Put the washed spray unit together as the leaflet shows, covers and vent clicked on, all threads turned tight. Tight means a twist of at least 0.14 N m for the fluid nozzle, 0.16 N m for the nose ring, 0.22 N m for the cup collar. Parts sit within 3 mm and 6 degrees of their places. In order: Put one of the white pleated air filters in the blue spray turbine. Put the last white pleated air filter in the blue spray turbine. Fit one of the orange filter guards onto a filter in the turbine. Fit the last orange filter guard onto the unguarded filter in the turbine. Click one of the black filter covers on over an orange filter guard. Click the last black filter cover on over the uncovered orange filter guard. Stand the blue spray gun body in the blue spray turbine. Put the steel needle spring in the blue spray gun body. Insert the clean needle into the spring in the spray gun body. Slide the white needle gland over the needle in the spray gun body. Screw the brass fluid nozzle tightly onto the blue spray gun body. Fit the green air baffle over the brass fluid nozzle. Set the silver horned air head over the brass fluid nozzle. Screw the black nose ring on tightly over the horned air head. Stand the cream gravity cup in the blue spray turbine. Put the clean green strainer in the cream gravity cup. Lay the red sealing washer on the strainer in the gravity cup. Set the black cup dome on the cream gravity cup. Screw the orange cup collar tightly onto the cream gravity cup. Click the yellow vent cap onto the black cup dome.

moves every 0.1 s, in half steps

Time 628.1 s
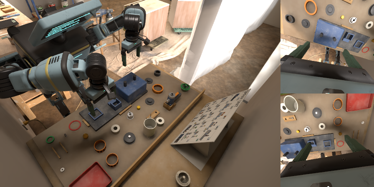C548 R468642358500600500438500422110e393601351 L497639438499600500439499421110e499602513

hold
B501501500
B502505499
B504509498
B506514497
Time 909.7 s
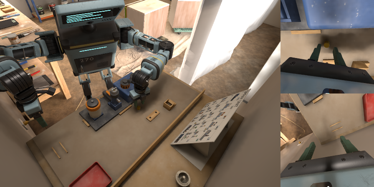C548 R401654348500600500556500417083e344613397 L510697404500600500585500553040e549639470

L499536496
L500530498
L500522500
L500512500
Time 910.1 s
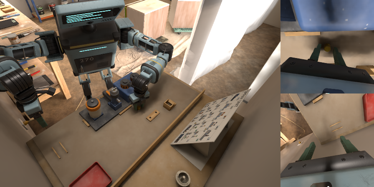C548 R401654348500600500556500417083e344613397 L509704403500600500585500553040e548643470

hold
hold
L500500500500500500470
hold
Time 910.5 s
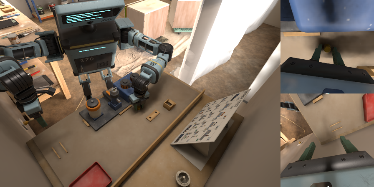C548 R401654348500600500556500417083e344613397 L510704403500600500585500553028e548643470

hold
hold
hold
hold
L498482500
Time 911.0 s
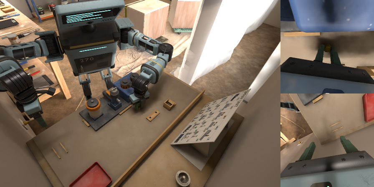C548 R401654348500600500556500417083e344613397 L509704403500600500585500553021e548643470

L496460499e497474496
L489436496
L479418496
L468406494
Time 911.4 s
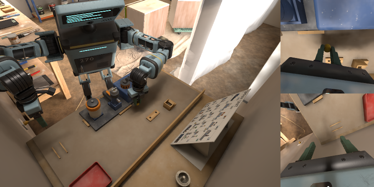C548 R401654348500600500556500417083e344613397 L506689402500600500585500553021e547636469

L462402493
L451406489e466448472
L443410486e457448467
L436414485e451448466
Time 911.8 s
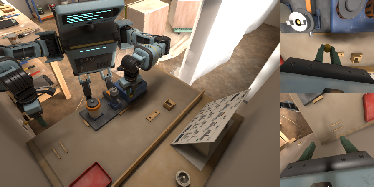C548 R401654348500600500556500417083e344613397 L495669400500600500585500553021e540626463

L432418484
L423432482
L413444479
L404472475
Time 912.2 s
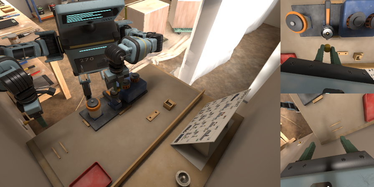C548 R401654348500600500556500417083e344612397 L478655395500600500585500553021e527617455

L400498474e421488460
L398520474e422500461
L402528475e420508462
L408532476e425512469
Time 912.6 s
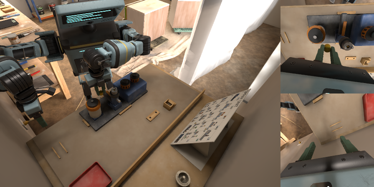C548 R401654348500600500556500417083e344613397 L456659390500600501585500553021e510617446

L423530480e432514474
L442526484e448510483
L464520490e465508488
L483510495
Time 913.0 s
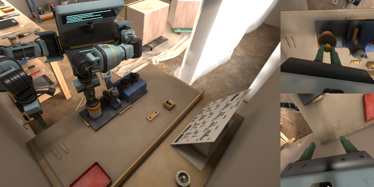C548 R401654348500600500556500417083e344613397 L445664387500600500585500553021e498619442

hold
hold
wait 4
L506504497
L509510496
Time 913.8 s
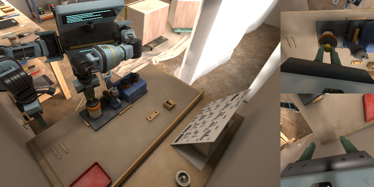C548 R401654348500600500556500417083e344613397 L445664387500600500585500553021e498620442

L508514497
L502514498
L500514500
L500514500
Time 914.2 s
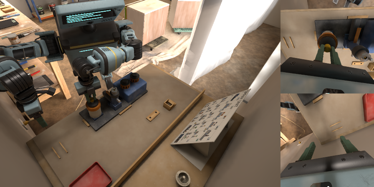C548 R401654348500600500556500417083e344613397 L446667386500600500585500553021e499621442

L500510500
L500506500
hold
hold
hold
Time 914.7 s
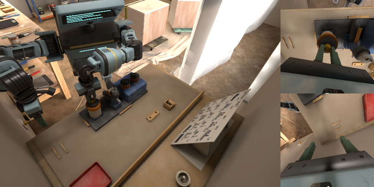C548 R401654348500600500556500417083e344613397 L446669386500600500585500553021e499622441

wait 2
L500508500
L500516500
L500520500
L500526500
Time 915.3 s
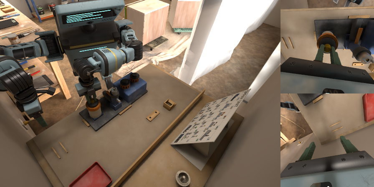C548 R401654348500600500556500417083e344613397 L446670386500600499585501553021e499623441

hold
hold
L500516500
L500508500
L500502500
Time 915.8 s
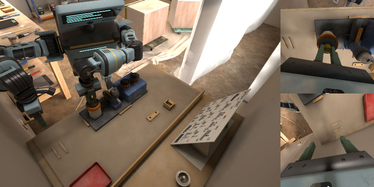C548 R401654348500600500556500417083e344613397 L446670386499600500585501553021e499623441

L500496500
L500494500
hold
L500496502
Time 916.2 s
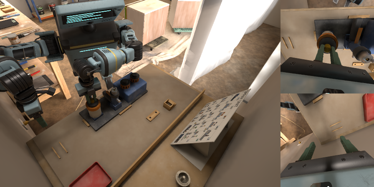C548 R401654348500600500556500417083e344613397 L446669386500600500585500553021e499623441

hold
hold
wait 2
L500502500
L500506500
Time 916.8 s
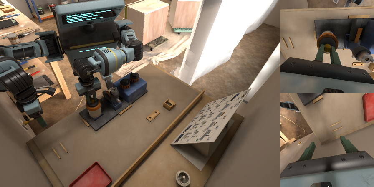C548 R401654348500600500556500417083e344613397 L446669386499600500585501553021e499623441

hold
hold
hold
L500500500500500498516
hold
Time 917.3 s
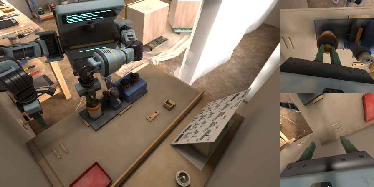C548 R401654348500600500556500417083e344613397 L446670386500600500585500553023e499623441

hold
hold
hold
hold
L500480502
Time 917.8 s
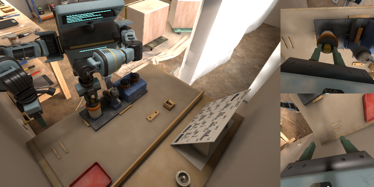C548 R401654348500600500556500417083e344613397 L446669386500600500585500553037e499623441

L500458502e493472505
L500432502
L503418504
L516414519
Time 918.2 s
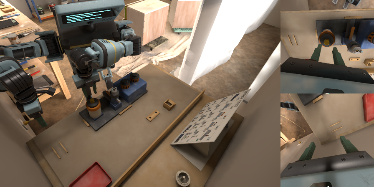C548 R401654348500600500556500417083e344612397 L446654387500600500585500553037e497616443

L533422537
L545436547e552458531
L546454549e554452537
L535470538e542464531
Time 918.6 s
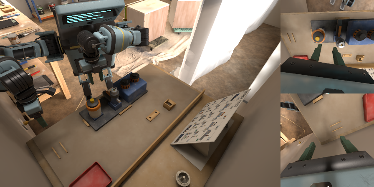C548 R401654348500600500556500417083e344613397 L455641396500600499585500553037e506607449

L523482526
L510492512
L505496503
hold
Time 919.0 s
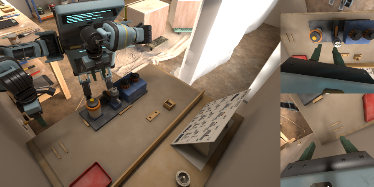C548 R401654348500600500556500417083e344613397 L458639399500600499585500553037e510604452

hold
hold
hold
hold
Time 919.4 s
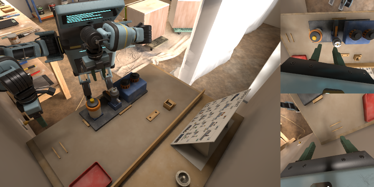C548 R401654348500600500556500417083e344613397 L458639399500600500585500553037e510604452

hold
hold
hold
hold
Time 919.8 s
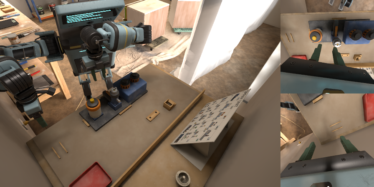C548 R401654348500600500556500417083e344613397 L458639399500600500585500553037e510604452

done
